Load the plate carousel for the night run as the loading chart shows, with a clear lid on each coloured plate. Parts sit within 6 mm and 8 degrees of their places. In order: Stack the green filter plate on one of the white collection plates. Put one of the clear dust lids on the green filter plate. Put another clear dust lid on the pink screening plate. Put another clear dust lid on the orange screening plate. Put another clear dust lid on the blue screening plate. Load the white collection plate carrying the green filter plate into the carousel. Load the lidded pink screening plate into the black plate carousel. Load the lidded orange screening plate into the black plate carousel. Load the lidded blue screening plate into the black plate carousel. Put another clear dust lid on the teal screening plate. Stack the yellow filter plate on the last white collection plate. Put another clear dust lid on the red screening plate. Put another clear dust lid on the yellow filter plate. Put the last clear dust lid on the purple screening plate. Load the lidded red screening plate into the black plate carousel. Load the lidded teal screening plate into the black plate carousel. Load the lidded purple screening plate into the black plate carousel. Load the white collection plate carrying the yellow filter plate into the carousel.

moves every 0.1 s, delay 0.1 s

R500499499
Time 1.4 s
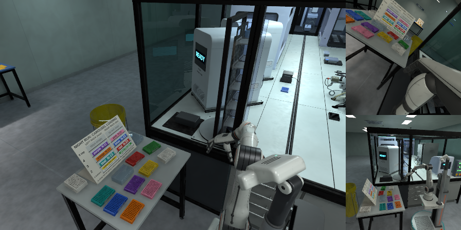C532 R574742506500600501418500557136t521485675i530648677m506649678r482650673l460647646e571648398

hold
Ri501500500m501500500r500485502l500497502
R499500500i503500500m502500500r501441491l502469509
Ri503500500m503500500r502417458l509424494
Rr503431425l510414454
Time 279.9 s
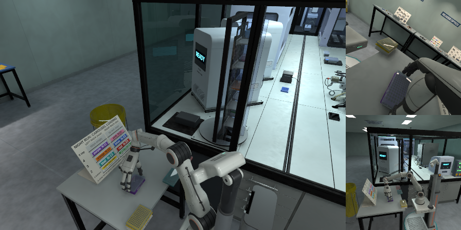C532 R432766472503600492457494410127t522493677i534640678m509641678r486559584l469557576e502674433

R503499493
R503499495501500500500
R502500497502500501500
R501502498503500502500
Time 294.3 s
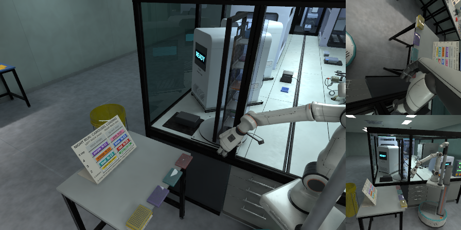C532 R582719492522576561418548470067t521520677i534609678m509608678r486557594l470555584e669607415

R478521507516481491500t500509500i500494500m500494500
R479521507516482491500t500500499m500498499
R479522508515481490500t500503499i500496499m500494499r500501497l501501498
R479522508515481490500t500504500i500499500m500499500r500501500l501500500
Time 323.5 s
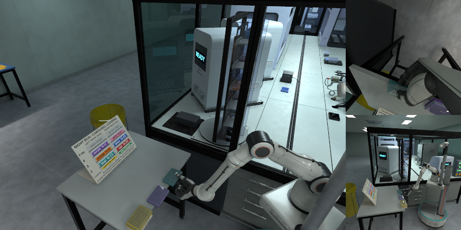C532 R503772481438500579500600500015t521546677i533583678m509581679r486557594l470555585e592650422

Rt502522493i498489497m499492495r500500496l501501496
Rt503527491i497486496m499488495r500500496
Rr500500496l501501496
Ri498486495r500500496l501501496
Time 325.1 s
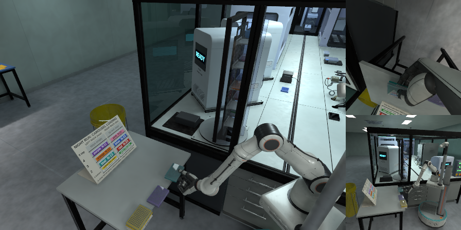C532 R509755481435500576500600500010t521549676i534581678m509582678r486560580l469560572e606633423

R530448510501497500500
R532449510500496500500
R534450512500496500500
R535450513501496500500
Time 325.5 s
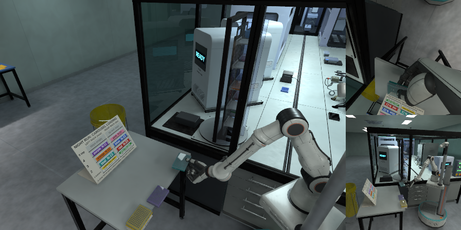C532 R522733485430501572501600499010t521549676i534581678m509582678r486560580l469560572e629616423

R535451514501496500500
R535452515500496501500
R536453516500495501500
R537454517501493500500
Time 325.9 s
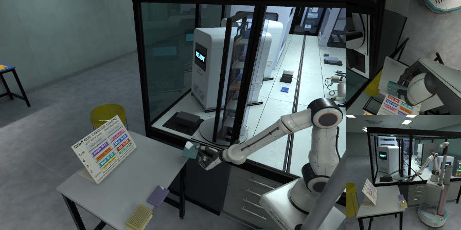C532 R537712490425502566501600499010t521549676i534581678m509582678r486560580l469560572e657607419

R538456518501490501500
R539463519500489501500
R539473518500488500500
R539478516501487500500
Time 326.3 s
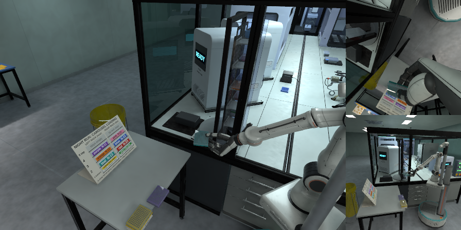C532 R553695497415502552501600499010t521549676i534580678m509582678r486560580l469560572e678607408

R540482514501487501500
R542489511501488501500
R544493510501488501500
R547495508500488501500
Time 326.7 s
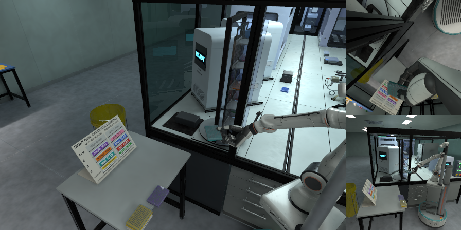C532 R571689502406501533501600500010t521549676i534580678m509582678r486560580l469560572e678609397

R550497506500489501500t503524491i497486494r500501499
R554499504501491501500
R557501502501492501500
R559502501500494501500
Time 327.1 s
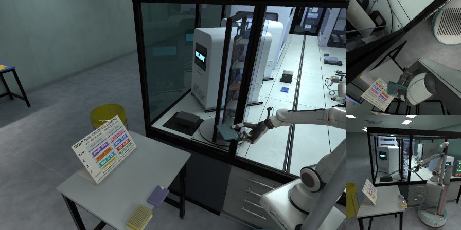C532 R593689503402501518501600500010t521549676i534580678m509582678r486561579l469560572e671609396

R559503501500496501500
R558504501501499501500
R559504503501502501500
R557502510500507501500
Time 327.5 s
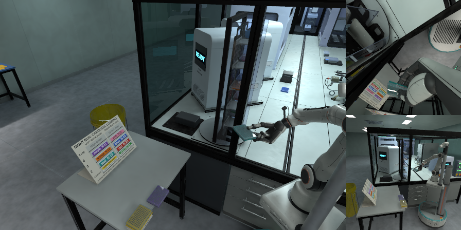C532 R620690503401500514500600500010t521549676i534580678m509582678r486561579l469560572e665608401

R553499519500512500500
R544495530500515500500
R534490539500519500500
R527487546500521500500
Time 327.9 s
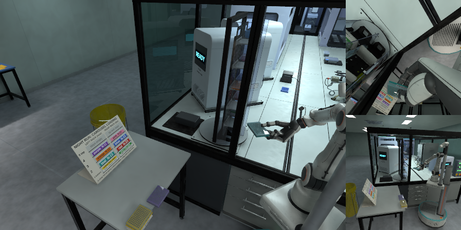C532 R643688517407500536500600500010t521549676i534580678m509582678r486561579l469560572e664607406

R523485548500522499500
R521485550500523499500
R520485550500523500500
R515487549500522500500
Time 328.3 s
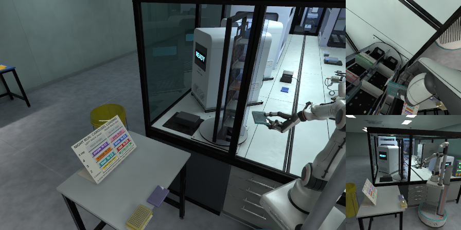C532 R651683537420500560501600500010t521549676i534580678m509582678r486561579l469560572e665607408

R508488549500520500500
R495491541500515500500
R482495531500509500500
R476499521500505500500
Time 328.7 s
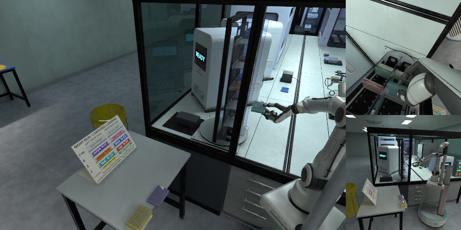C532 R652679558436500577500600500010t521549676i534580678m509582678r486561579l469560572e668607412

R478501515
R485501509
R490500506
R495500503
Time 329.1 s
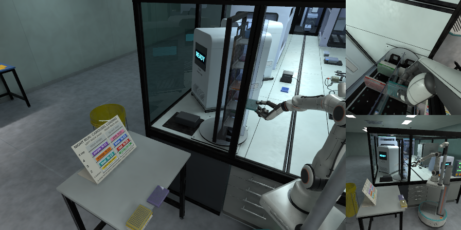C532 R643679564439500579500600500010t521549676i534580678m509582678r486561579l469560572e668607415

hold
hold
Rt504524492i497485495
hold
hold
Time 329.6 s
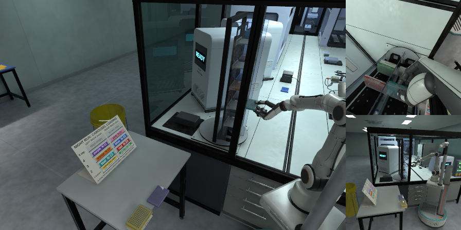C532 R643679564439500579500600500010t521549676i534580678m509581678r486561579l469560572e668607415

hold
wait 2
R499500499
hold
hold
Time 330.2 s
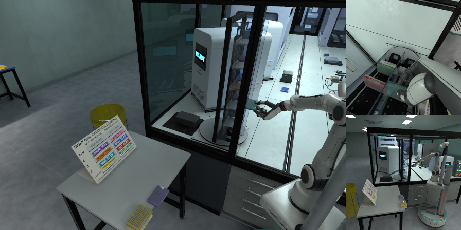C532 R643679564439500579500600500010t521549676i534580678m509581678r486561579l469560572e668607415

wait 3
R493500503t505525492i496485494
R484502508499501499500
R475503514499502498500
R472503516499503497500
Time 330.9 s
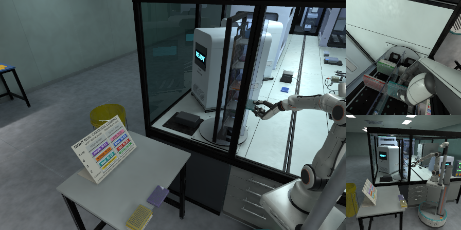C532 R638680567439501579501600499010t522549676i533580678m508581677r486561579l469560572e668607418

R476506512
R484506508499501499500
R493507503
R499505500
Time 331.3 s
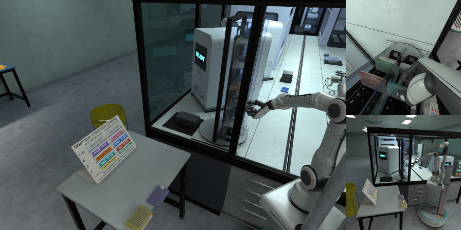C532 R629683572442504581504600498010t522549676i533580678m508581677r486561579l469560572e668607423

R501504499
R502502500
R502501501
R502500501
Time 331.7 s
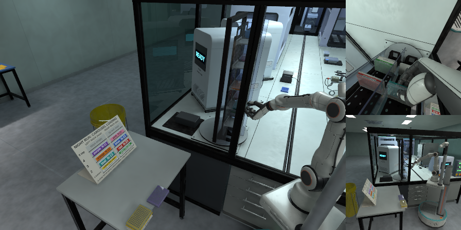C532 R629685572441504581504600498010t522549676i533580678m508581677r486561579l469560572e668607424

hold
R500498499t503519494i498488495m500493497
Rt501506498i499496498m500497499
Rt500499500i500501500m500501500
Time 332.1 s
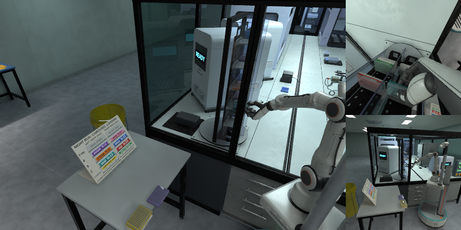C532 R629685573441504581504600498011t522548676i533580678m509581678r486561579l469560572e668607424

R500499499t500499500i500501500m500501500
Rt500499500i500502500m500502500
R500499499t500498500i500502500m500502500
Rt500495500i500507500m500506500r500499502l500499502
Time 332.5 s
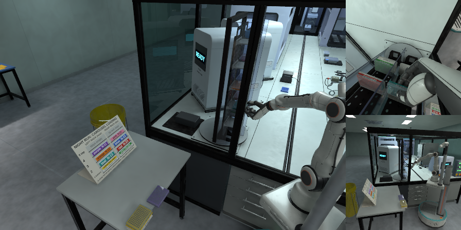C532 R629685573441504581504600498016t521546677i533583678m509584678r486561579l469560572e668607424

Rt500490500i500513500m500512500l500500504
Rt500493500i500510500m500510500r500497508l500498505
Rr500498506l501497508
Rl501498505
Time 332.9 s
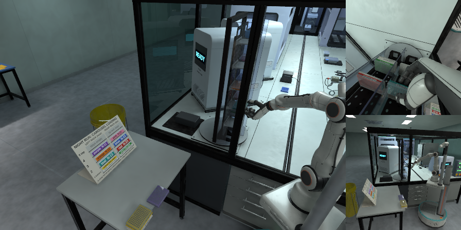C532 R629685573441504581504600498036t521537677i533595678m509595678r486558586l469557578e668607424

Rr500500503
Rr500500503l501500502
Rt500501500r500500503
R501499499r500500503l500500502
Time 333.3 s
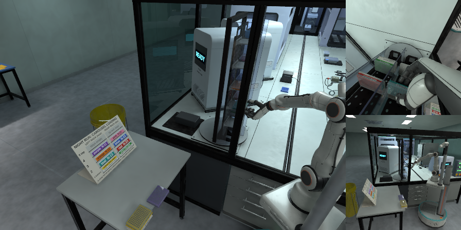C532 R629685573441504581504600498036t521537677i533595678m509595678r486558590l469557582e668607424

R501498499r500500503l500499502
R502498498
R508498494r500499502l501499501
R516498490
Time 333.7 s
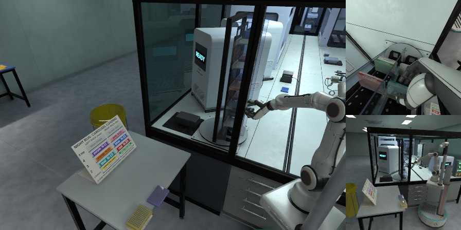C532 R630684572441504581504600498035t521538677i533595678m509595678r486557593l469556584e668607423

R520494490501497501500
R518490492501494502500
R511488498501491502500
R504487503501489502500
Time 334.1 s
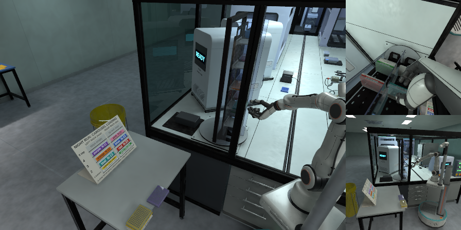C532 R637681568435502576502600499035t521538677i533595678m509595678r486557594l470555585e669607421

R499490506501490502500
R496493506501494501500
R493496505501497501500
R492498504
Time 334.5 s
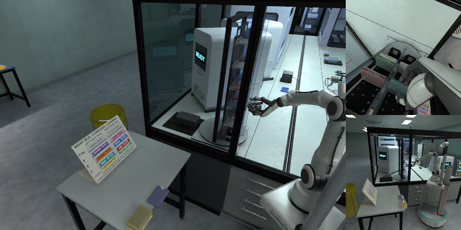C532 R635677571427500569500600500035t521538677i533595678m509595678r486557594l470555585e669607426

R493500503
R495499502
R497499501
hold
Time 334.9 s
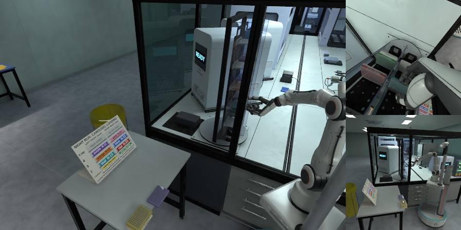C532 R632677572427500569500600500035t521538677i533595678m509595678r486557594l470555585e669607428

hold
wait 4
R502499499
R504499500
R506499504
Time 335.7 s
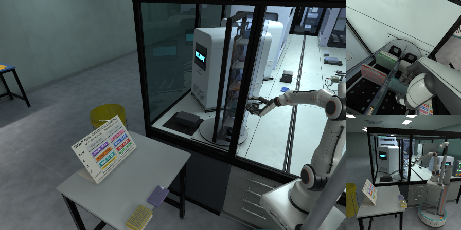C532 R633677572427500569500600500035t521538677i533595678m509595678r486557594l470555585e669607428

R507500507
R504500505
hold
R496499502
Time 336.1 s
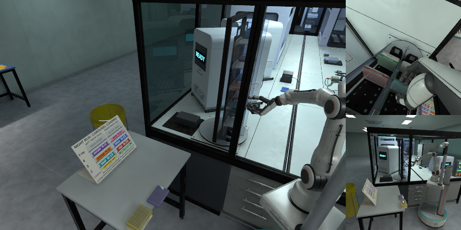C532 R635678574427500569500600500035t521538677i533595678m509595678r486557594l470555585e669608430

R491499504
R489499505
R490499505
R491499505
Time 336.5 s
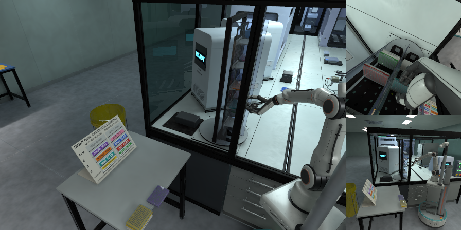C532 R630677577427500569500600500035t521538677i533595678m509595678r486557594l470555585e669608432

R493500503
R497499501
hold
hold
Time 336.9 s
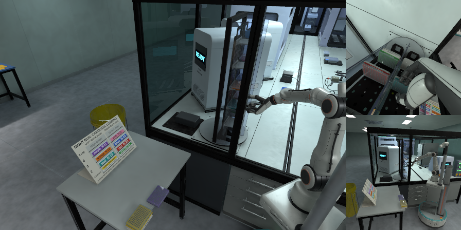C532 R629677578427500569500600500035t521538677i533595678m509595678r486557594l470555585e669608433

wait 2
R509499494t500494500i500506500m500506500
R520499487t500493500i500507500m500507500
R534499479
R540500474
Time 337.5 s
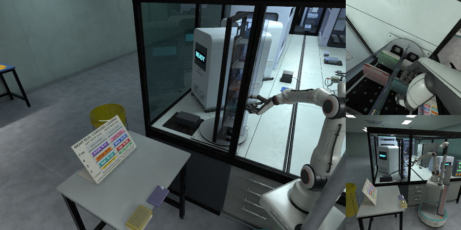C532 R635677574428500569500600500047t521532677i533601678m509601678r486557594l470555585e670608429

R535503466498499498500
R524508458495498497500
R501512454493496496500
R480516454491495495500
